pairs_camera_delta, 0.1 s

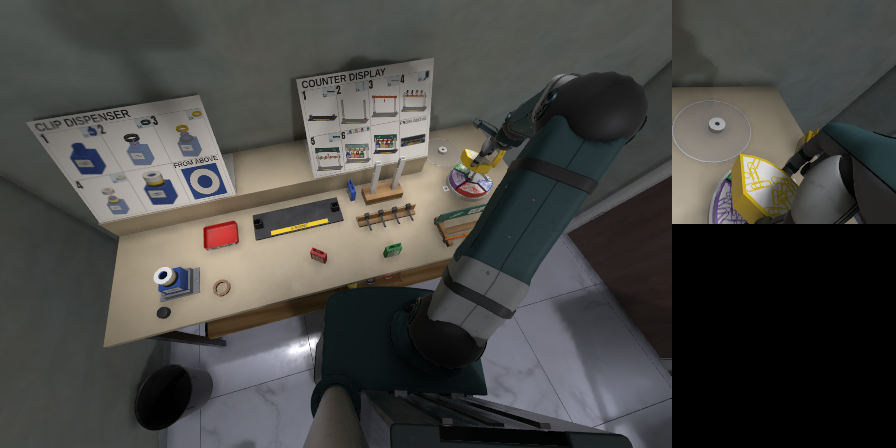R 473 -216 857, -20 48 85, 68 -56 48, 30, tips 15 15 125, 15 76 126, 7 45 63. Base. Head 2 62. Camera 804, 0 -47 -88

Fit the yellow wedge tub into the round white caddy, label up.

position x=+49 y=-6 z=+35 rotation rx=+5.0 ry=+4.3 rz=+0.6 grip=-15 thumb thumb_x=+1 thumb_y=+11 thumb_z=-1 index index_x=+1 index_y=-11 index_z=-1 middle middle_x=+0 middle_y=+0 middle_z=+0 | base forward=+0 left=+0 turn_left=+0.0
